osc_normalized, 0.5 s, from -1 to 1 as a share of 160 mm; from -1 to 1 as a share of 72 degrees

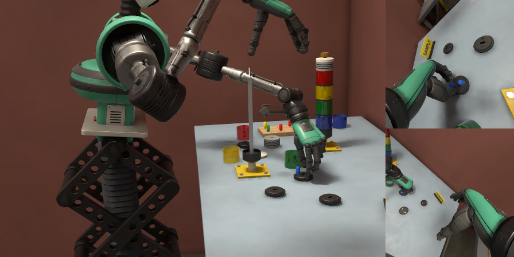R 379 -400 425, 0 0 -100, 100 0 0, 96, tips 15 -12 123, 21 106 124, 4 106 125, -13 107 122, -28 104 102. L 537 -172 40, 9 4 -100, -18 98 2, 24, tips 15 -27 125, 23 -65 125, 6 -67 126, -10 -41 63, -22 -40 56. Base. Camera 41 -1572 580, 11 96 -27, 99 -13 -6

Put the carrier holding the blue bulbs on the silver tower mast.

[0.000, 0.000, 0.000, 0.000, 0.000, 0.000, -1.00, 0.000, 0.000, 0.000, 0.000, 0.000, 0.000, 0.000, 0.000, 0.000, 0.000, 0.000, 0.000, 0.000, 0.000, 0.000, 0.057, 0.142, 0.539, -0.020, 0.081, 0.042, 0.50, 0.000, 0.000, 0.000, 0.000, 0.000, 0.000, 0.000, 0.000, 0.000, 0.000, -0.002, 0.007, 0.002, 0.000, 0.014, 0.000, 0.000, 0.000]
